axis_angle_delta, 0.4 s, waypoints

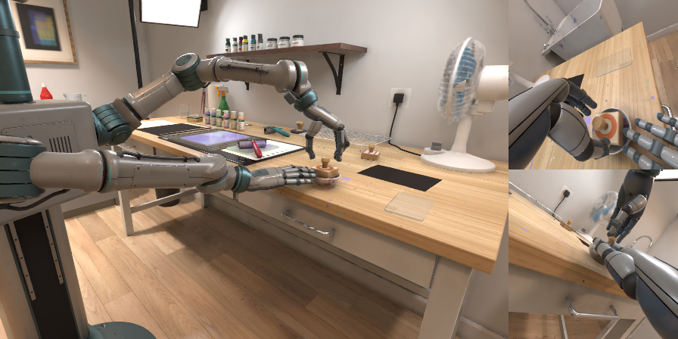R 593 307 86, 33 47 -82, 61 56 56, 26, tips 56 104 74, 27 140 92, 5 150 97, -18 141 93, -40 120 81. L 675 385 197, -1 1 -100, -96 -26 0, 50, tips 15 -15 122, 21 -82 123, 4 -77 123, -13 -78 120, -28 -82 106. Camera 828 -315 383, -44 84 -31, 89 46 1

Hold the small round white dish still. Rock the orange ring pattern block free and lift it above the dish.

right position: 0.1 0.2 -0.5; gripper: 2.6; thumb: 0.1 0.0 0.0; index: 0.0 0.0 0.0; middle: 0.0 0.0 0.0; ring: 0.0 0.0 0.0; little: 0.0 0.0 0.0
left position: 0.0 0.0 -1.9; gripper: 4.1; thumb: 0.0 -0.4 0.0; index: 0.0 0.2 0.0; middle: 0.0 0.8 0.0; ring: 0.0 0.8 0.0; little: 0.0 -0.7 -0.2
